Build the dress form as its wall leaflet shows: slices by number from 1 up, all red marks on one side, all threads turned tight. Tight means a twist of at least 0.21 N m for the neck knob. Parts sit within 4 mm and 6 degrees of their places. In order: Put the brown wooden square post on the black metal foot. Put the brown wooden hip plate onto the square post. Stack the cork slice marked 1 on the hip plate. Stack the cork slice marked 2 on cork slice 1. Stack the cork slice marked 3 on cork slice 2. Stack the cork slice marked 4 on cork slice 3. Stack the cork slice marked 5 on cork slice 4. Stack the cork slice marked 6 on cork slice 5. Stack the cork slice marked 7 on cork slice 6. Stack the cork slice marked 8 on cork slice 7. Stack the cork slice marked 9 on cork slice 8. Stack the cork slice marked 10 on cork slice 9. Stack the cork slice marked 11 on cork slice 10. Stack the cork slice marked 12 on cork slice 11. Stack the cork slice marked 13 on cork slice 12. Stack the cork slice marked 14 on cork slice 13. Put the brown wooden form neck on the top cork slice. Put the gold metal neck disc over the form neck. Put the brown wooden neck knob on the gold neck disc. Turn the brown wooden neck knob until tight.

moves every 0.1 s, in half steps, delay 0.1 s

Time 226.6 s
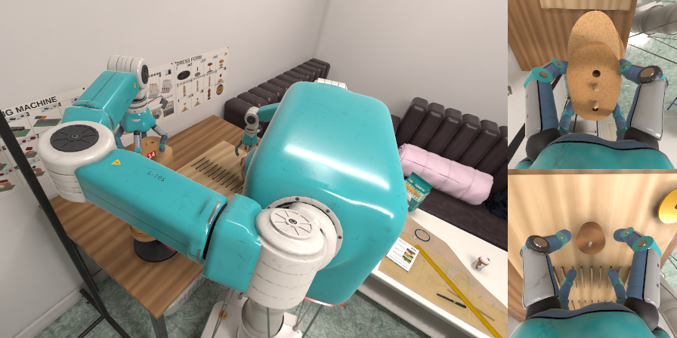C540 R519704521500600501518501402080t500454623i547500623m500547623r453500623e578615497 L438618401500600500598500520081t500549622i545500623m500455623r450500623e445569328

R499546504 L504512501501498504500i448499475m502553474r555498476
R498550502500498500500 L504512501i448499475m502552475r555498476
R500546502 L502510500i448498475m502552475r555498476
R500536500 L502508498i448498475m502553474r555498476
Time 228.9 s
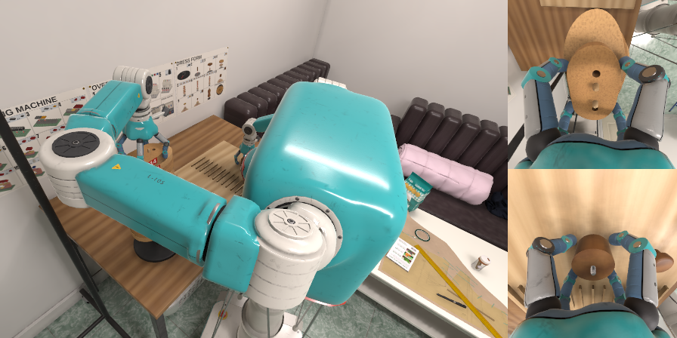C540 R519719522500600500518500402062t500463623i538500623m500538623r461500623e571624493 L439623401498600501598502520093t500555622i550500623m500449623r445500623e445572328

Rt500505500i494500500m500495500r505500500 Li505500500m500496500r498500500
Rt500505500i494500500m500495500r505500500 Lt500498500
Rt500505500i494500500m500495500r506500500 Lr502500500
Rt500499500i499500500m500501500r506500500 L502486500i499500500r501500500
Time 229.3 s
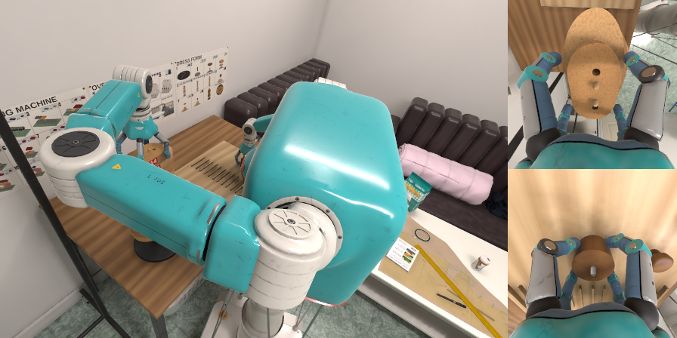C540 R519719522500600500518500402052t500468623i533500624m500533623r467500623e571624493 L439623401498600501598502520108t500561623i561500623m500440623r439500623e445572328

Rt500502499i497500499m500498499r502500499 L502468500
R502484498t500516494i477500491m500478492r521500492 L500448490
R502462498t500530486i459500477m500460479r538500478 L495436472
R499436496t500536478i452500464m500452466r547500465 L491444449
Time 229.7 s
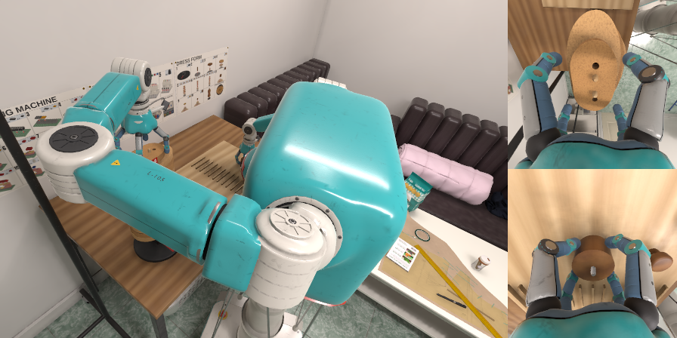C540 R519718522500600500518500402049t500470623i532500623m500532623r469500623e572623493 L439617401498600501598502520107t500560623i560500623m500440623r439500623e445568327

R494414489m500453466 L485466421
R485406474 L481486406500500500500e477504407
R474408460i453500465 L478496402e481514408
R466414447 L481498406500500500500e489506406
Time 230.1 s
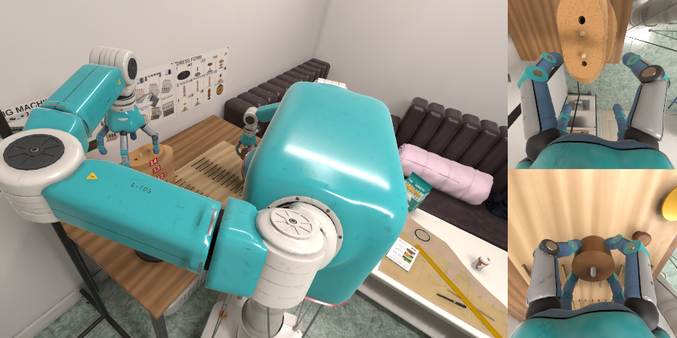C540 R517701519500600501519501402046t500471622i530500623m500531622r471500623e578614498 L435609385498600501598502520107t500560623i560500623m500440623r439500623e440565312

R461418442498500500500 L481500406e495504407
R460424436 L483506406
R457422435 L481514406
R457422435e472498505 L481522408
